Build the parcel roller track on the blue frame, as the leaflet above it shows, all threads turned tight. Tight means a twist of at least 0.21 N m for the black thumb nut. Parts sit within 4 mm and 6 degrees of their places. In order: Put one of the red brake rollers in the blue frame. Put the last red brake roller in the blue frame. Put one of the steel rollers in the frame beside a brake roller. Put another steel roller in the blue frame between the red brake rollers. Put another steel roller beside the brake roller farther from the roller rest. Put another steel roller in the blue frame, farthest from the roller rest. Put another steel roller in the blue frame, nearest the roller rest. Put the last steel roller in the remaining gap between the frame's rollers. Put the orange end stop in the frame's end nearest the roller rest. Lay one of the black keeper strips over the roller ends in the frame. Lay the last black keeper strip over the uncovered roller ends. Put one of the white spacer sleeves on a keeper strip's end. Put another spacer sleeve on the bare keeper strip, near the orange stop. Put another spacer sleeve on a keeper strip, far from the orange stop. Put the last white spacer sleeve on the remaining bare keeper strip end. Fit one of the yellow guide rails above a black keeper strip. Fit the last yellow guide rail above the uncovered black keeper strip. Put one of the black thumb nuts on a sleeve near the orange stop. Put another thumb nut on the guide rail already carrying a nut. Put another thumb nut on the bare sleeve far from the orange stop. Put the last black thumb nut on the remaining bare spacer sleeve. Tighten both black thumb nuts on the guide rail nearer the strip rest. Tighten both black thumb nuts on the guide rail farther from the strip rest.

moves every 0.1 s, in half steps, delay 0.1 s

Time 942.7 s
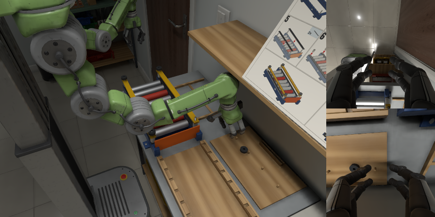C543 R565684409523597508469499595040t519472647i518528647m482528646r482472647e477632386 L453662570500600500593500538040t518528646i518472647m482472647r482527647e419625506

R544510436498516502500
R530506455498510500500
R514502477498506500500
hold
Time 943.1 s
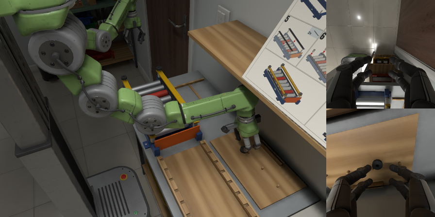C543 R574686397522597505479500598040t519472647i518528647m482528646r482472647e484629383 L453662570500600500593500538040t518528646i518472647m482472647r482527647e419625506

R498498500
R498498500
hold
hold
